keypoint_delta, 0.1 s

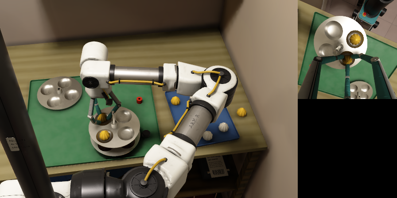R -159 1058 809, -1 100 0, -100 -1 0, 29, tips 0 -20 199, 18 10 199, -19 11 199. Base. Camera 1164, 0 76 65, 100 -1 0

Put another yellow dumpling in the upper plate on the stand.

R500500500486501500515501500t500503499i496499498m503498499 B500500500
